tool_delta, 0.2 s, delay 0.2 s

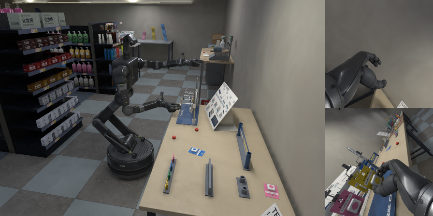R 152 740 1743, 98 -5 -21, -21 1 -98, 35, tips 14 20 124, 23 70 125, 6 71 125, -10 43 56, -22 41 51. L 396 478 2301, 57 -5 -82, -82 0 -57, 53, tips 15 -12 124, 24 -81 125, 6 -81 125, -10 -40 66, -21 -39 59. Base. Camera 827, 0 40 92, 100 -1 0

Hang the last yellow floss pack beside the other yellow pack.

R515502521499499502485t501511498i499493498m500495498r500500500l500500500 L500500500500500500501t500500500i500501500m500500500r500500499l500500500 B500500500
